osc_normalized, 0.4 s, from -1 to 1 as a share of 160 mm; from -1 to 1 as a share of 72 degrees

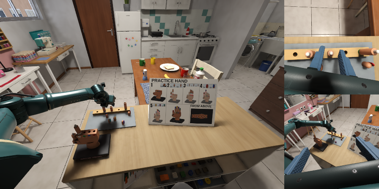R 299 -150 516, 42 84 -35, 90 -43 3, 110. L 579 409 86, 50 12 -86, 23 -97 -1, 33. Base. Camera 112 27 582, 77 25 -59, 31 -95 0

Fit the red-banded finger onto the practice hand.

[0.000, 0.000, 0.000, 0.000, 0.000, 0.000, -1.00, -0.004, -0.001, -0.189, 0.000, 0.000, 0.004, 0.40, 0.000, 0.000, 0.000]
